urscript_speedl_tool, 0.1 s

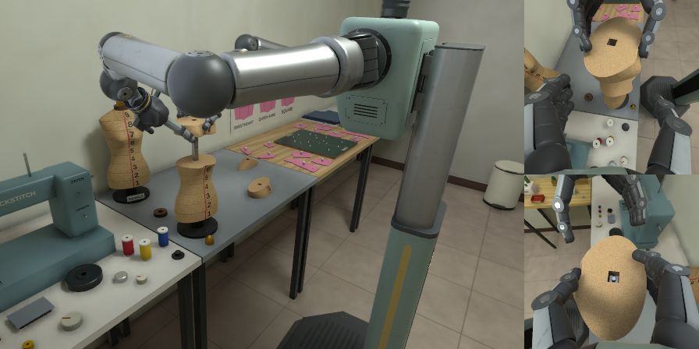R -191 294 1023, -47 66 -59, -80 -4 60, 90, tips 0 -54 145, 23 38 147, 0 54 146, -23 52 147. L -237 300 937, 29 66 70, 86 13 -48, 116, tips 0 68 145, 23 -67 146, 0 -66 147, -23 -67 146. Base. Camera 674, 2 41 91, 100 -5 0

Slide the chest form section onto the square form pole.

speedl(in_tool([-0.097, -0.003, 0.089, 0.00, 0.00, 0.00]), a=5) # right
rq_move(103) # right
set_thumb([0.000, 0.000, 0.000]) # right
set_index([0.000, 0.000, 0.000]) # right
set_middle([0.000, 0.000, 0.000]) # right
set_ring([0.000, 0.000, 0.000]) # right
speedl(in_tool([0.000, 0.000, 0.000, 0.00, 0.00, 0.00]), a=5) # left
rq_move(19) # left
set_thumb([0.000, 0.000, 0.000]) # left
set_index([0.000, 0.000, 0.000]) # left
set_middle([0.000, 0.000, 0.000]) # left
set_ring([0.000, 0.000, 0.000]) # left
set_base([0.000, 0.000, 0.00])
